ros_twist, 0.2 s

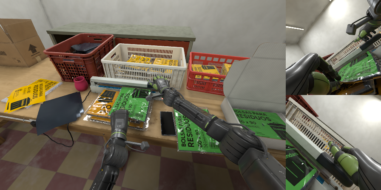R 731 37 875, 57 19 -80, 75 27 60, 0, tips 64 96 80, 23 80 105, 4 87 110, -13 80 106, -31 68 91. L 489 168 875, 76 17 -63, -61 -13 -78, 0, tips 15 -36 126, 24 -49 125, 6 -50 126, -10 -43 56, -22 -42 51. Base. Head 10 40. Camera 101 13 1345, 76 13 -64, 17 -99 0

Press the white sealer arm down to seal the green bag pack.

right_twist: {linear: {x: 0.000, y: 0.000, z: 0.000}, angular: {x: 0.00, y: 0.00, z: 0.00}}
right_gripper: {position: 0.000}
right_thumb: {thumb_x: 0.000, thumb_y: 0.000, thumb_z: 0.000}
right_index: {index_x: 0.000, index_y: 0.000, index_z: 0.000}
right_middle: {middle_x: 0.003, middle_y: -0.007, middle_z: 0.001}
right_ring: {ring_x: -0.001, ring_y: -0.007, ring_z: 0.001}
right_little: {little_x: 0.000, little_y: 0.000, little_z: 0.000}
left_twist: {linear: {x: 0.000, y: 0.000, z: 0.000}, angular: {x: 0.00, y: 0.00, z: 0.00}}
left_gripper: {position: 0.000}
left_thumb: {thumb_x: 0.000, thumb_y: 0.000, thumb_z: 0.000}
left_index: {index_x: 0.000, index_y: 0.000, index_z: 0.000}
left_middle: {middle_x: 0.000, middle_y: 0.000, middle_z: 0.000}
left_ring: {ring_x: 0.000, ring_y: 0.000, ring_z: 0.000}
left_little: {little_x: 0.000, little_y: 0.000, little_z: 0.000}
cmd_vel: {linear: {x: 0.000, y: 0.000}, angular: {z: 0.00}}
head: {pan: 0.00, tilt: 0.00}
